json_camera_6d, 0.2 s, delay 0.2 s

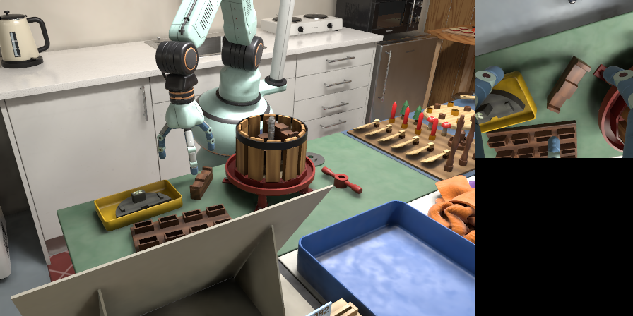R -123 -5 1039, 5 89 46, 97 7 -25, 131, tips 0 -74 147, 63 37 147, -63 36 147. Base. Camera 576, -1 -88 -47
{"arm": {"position": [-0.123, -0.005, 1.039], "rotation": [0.257, -0.459, 0.851, 0.965, 0.074, -0.251], "gripper": 0.131, "thumb": [0.000, -0.074, 0.147], "index": [0.063, 0.037, 0.147], "middle": [-0.063, 0.036, 0.147]}, "base": [0.000, 0.000, 0.000]}

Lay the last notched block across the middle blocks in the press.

{"arm": {"position": [-0.122, -0.001, 1.042], "rotation": [0.256, -0.457, 0.852, 0.966, 0.081, -0.247], "gripper": 0.133, "thumb": [0.000, -0.076, 0.147], "index": [0.066, 0.038, 0.146], "middle": [-0.066, 0.038, 0.147]}, "base": [0.000, 0.000, 0.000]}
